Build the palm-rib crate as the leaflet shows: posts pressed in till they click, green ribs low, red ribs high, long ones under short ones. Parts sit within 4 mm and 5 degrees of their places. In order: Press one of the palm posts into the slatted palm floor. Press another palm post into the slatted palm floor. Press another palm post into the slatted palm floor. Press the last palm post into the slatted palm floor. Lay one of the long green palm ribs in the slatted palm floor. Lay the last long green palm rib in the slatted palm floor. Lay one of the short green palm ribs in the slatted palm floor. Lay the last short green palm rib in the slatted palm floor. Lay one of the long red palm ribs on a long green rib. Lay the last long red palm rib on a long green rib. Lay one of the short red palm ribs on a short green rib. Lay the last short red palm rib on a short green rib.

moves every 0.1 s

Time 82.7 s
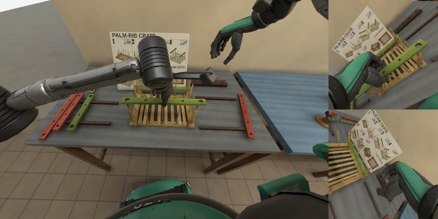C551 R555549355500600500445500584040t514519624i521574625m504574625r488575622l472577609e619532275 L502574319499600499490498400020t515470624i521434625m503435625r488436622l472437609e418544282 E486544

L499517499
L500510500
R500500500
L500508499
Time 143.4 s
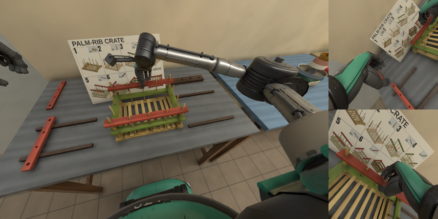C551 R475582355500600501469499595020t515530624i521565625m504565625r488564622l473563609e567543313 L394549317500600500489500401040t515481625i521426625m504426625r488425621l473423609e373529215 E486544

R500502500
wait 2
Rt502520493i499488496m500495498r500496499 L497505498500504500500
R500501500t500507498i500496499m500498499r500499500 L495511494500509500500
Rt500499500i500501500m500501500r500501500l500501500 L491517491500514500500
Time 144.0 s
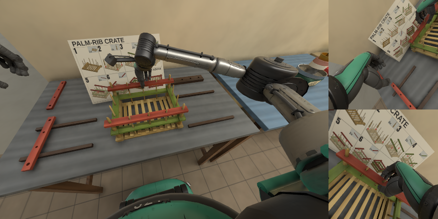C551 R475582355500600501469499595021t515529624i521565625m504565624r487564622l473563609e567543313 L393551316500600500483500402040t515481625i521426625m504426625r488425621l473423609e373529214 E486544

R501498499t500499500m500502500r500502500l500502500 L490521489500517500500
R503488499t500499500i500502500m500502500r500502500l500503500 L488523488500519500500
R507478500t500498500i500502500m500502500r500503500l500503500 L489524487499519500500
R520474500500498500500t500494500i500505500m500505500r500507500l500507500 L489523487500519500500
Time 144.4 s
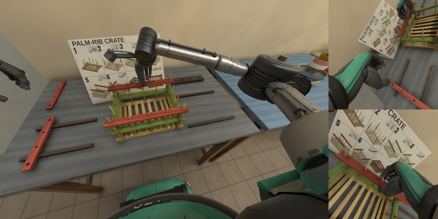C551 R477578355500600500469500595026t515527624i521568625m504567625r487566622l473566610e568541313 L388561311500600500457500410040t515481625i521426625m504426625r488425621l473423609e373530208 E486544

R533476500500497500500t500492500i500506500m500507500r500509500l500511500 L489523487500520500500
R541480500500496500500 L489523487500520500500
R543483500499496500500e539491486 L489524487500520501500
R544485500499496500500m500501501 L488524487500520501500
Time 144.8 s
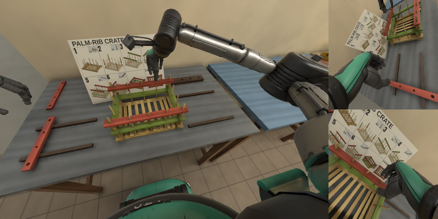C551 R490570355500600501464499593039t515520624i521574625m504574625r487575622l473576610e583538308 L384569306500600500436500423040t515481625i521426625m504426625r488425621l473423609e373531207 E486544

R543485500500496500500 L488524487500520500500
R543486500500495499500 L489524487500520500500
R543486500500495499500 L489523488500520501500
R544486500499496500500 L489524488499519501500
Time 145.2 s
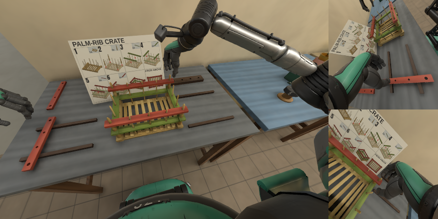C551 R511563355500600501457499590040t515519624i521574625m504575626r487575622l473576610e598536300 L379581300500600501414500448040t515481625i521426625m504426625r488425621l473423609e373532209 E486544

R544486500499496500500 L489524488499519500500
R544486500500496500500 L491526490500519500500
R543486500500496500500 L494526493500517501500
R543485500500496500500 L497522496500513501500e499502512
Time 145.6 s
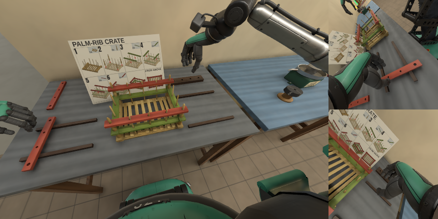C551 R529558355500600500452499588040t515519624i521574625m504575626r487575622l473576610e610534289 L375592295500600500404500473040t515481625i521426625m504426625r488425621l473423609e373535214 E486544

R543485500499496500500 L499516499500509500500
R543485500499496500500 L500509500500505500500
R542486500500496500500 L500506499
R535488500500497500500 L499502500500501500500
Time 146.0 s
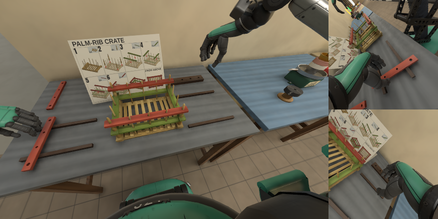C551 R547551355499600500447500585040t515519624i521574625m504575626r487575622l473576610e617532278 L375597295500600500402500481040t515481625i521426625m504426625r488425621l473423609e373535216 E486544

R526491500500498500500 L500500500
R513496500
R504499500
R500500500
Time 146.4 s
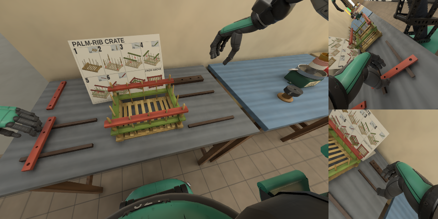C551 R554549355499600500445500584040t515519624i521574625m504575626r487575622l473576610e619531275 L375597295500600500402500482040t515481625i521426625m504426625r488425621l473423609e373535217 E486544

hold
L500501500
L503508499
L506516499501501501500
L506522499
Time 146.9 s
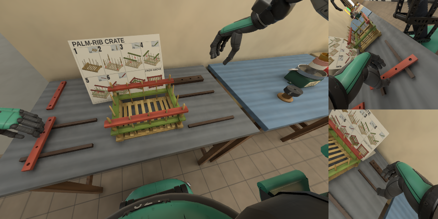C551 R554549355499600500445500584040t515519624i521574625m504575626r487575622l473576610e619531275 L375599295500600500402500482040t515481625i521426625m504426625r488425621l473423609e373536217 E486544

L505525500
L503523500
L501518500
L500510500
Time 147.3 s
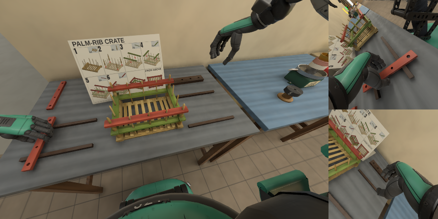C551 R554549355499600500445500584040t515519624i521574625m504575626r487575622l473576610e619531275 L377610295499600501401500483040t515481625i521426625m504426625r488425621l473423609e373538218 E486544

L500503500
hold
hold
Lt500494500i500505500m500506500r500505500l500507500
Lt500488500i500510500m500511500r500511500l500512500
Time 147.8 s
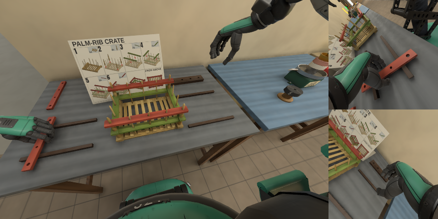C551 R554549355499600500445500584040t515519624i521574625m504575626r487575622l473576610e619531275 L377611295499600501401500483038t515480625i521427625m504427625r488426621l473424609e373538218 E486544

Lt500488500i500511500m500511500r500512500l500512500
Lt500495500i500504500m500505500r500505500l500505500
Lt500499499i499500500m500501499r500505500l500504500
Lt501488496i499504498m501503498
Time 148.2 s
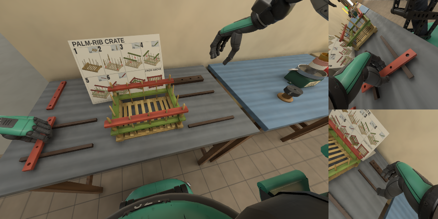C551 R554549355499600500445500584040t515519624i521574625m504575626r487575622l473576610e619531275 L377611295499600501401500483024t515473625i521434625m504435626r488436622l472435609e373538218 E486544

Lt502477493i499510497m501506498
Lt502471489i500514495m500507497r500504499
Lt501473490m500508497
Li500516496m500509497r500505498l500501500
